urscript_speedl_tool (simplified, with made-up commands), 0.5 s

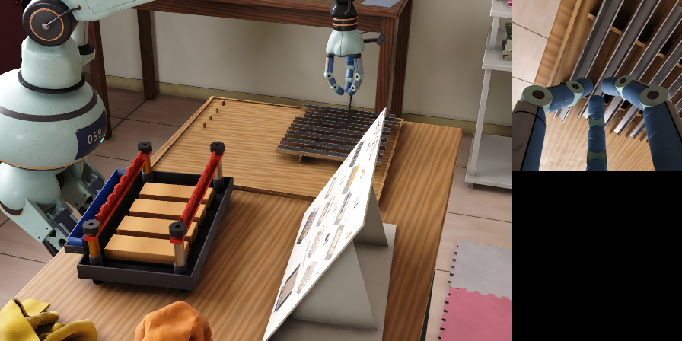R 220 706 1692, 6 99 -11, -36 -9 -93, 11, tips 0 -14 146, 12 7 147, -12 7 147. Base. Camera 1585, 0 48 87, 100 1 0

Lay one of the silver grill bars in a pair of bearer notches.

speedl(in_tool([0.002, -0.028, 0.030, 0.00, 0.00, -0.07]), a=5)
rq_move(234)
set_thumb([0.000, 0.000, 0.000])
set_index([0.000, 0.000, 0.000])
set_middle([0.000, 0.000, 0.000])
set_base([0.000, 0.001, 0.000])
